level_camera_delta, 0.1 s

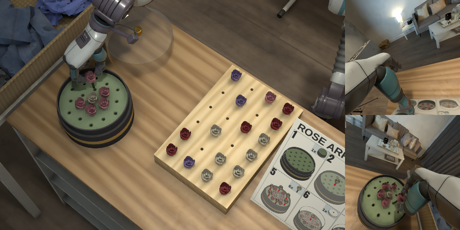R -263 1278 779, 0 100 -1, -88 0 -48, 15, tips 22 33 153, 23 81 155, 9 56 79. L 387 1146 290, 0 100 0, 30 0 95, 119, tips 21 13 152, 30 -130 154, 6 -130 154. Camera 1441, -2 89 45, 100 3 0

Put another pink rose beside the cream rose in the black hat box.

R500529500500500500485t502511497i501489498m500500500
